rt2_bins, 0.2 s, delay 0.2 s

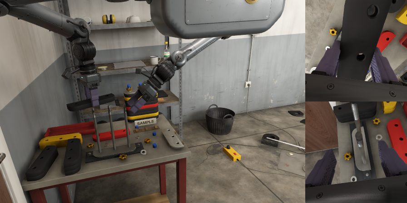R 295 207 227, -1 76 -65, 100 1 0, 76. L 295 371 273, 0 0 -100, 93 37 0, 53. Base. Camera -571 305 573, 91 -20 -36, -24 -97 -5

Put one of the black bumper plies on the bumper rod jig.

0 128 128 128 128 128 128 49 127 114 125 127 127 108 137 128 128 128
